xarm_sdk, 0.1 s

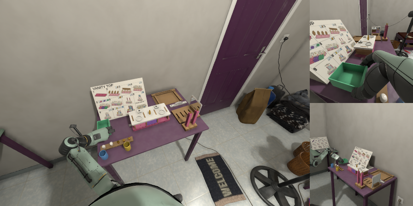R 677 117 81, 62 -3 -79, -5 -100 0, 78, tips 20 8 149, 30 105 150, 8 105 150, -14 50 70. Base. Head -23 43. Camera 106 -32 805, 67 -29 -69, -40 -92 0
arm.set_servo_cartesian([676.6, 117.5, 81.4, -179.9, -38.0, -3.1])
arm.set_gripper_position(572)
arm.move_thumb(19.8, 8.2, 148.7)
arm.move_index(30.4, 104.9, 150.1)
arm.move_middle(8.3, 104.8, 149.9)
arm.move_ring(-13.6, 50.0, 70.1)
base.move(0.0, 0.0, 0.0)
head.move(-23.4, 43.5)

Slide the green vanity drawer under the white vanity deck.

arm.set_servo_cartesian([646.8, 93.4, 108.8, -180.0, -37.4, -3.0])
arm.set_gripper_position(463)
arm.move_thumb(20.6, 28.2, 147.7)
arm.move_index(29.7, 94.5, 150.0)
arm.move_middle(8.2, 93.4, 148.7)
arm.move_ring(-13.6, 50.9, 67.7)
head.move(-23.4, 43.6)
